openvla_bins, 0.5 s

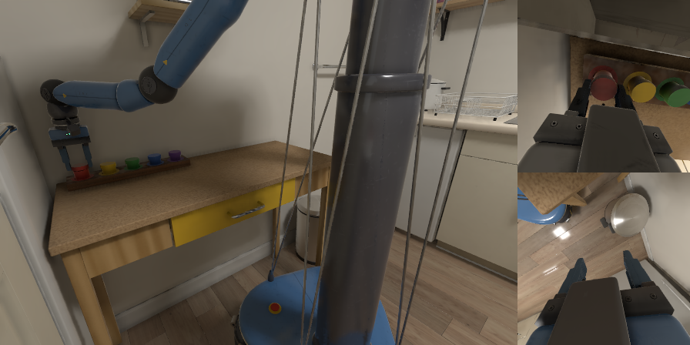R 410 -158 1122, -2 90 44, -30 -43 85, 70. L -587 -27 792, -2 91 41, 82 -22 53, 47. Base. Camera 1078, -2 -93 -36

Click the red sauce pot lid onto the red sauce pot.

128 128 128 128 128 128 190 128 132 130 128 128 128 110 128 128 128
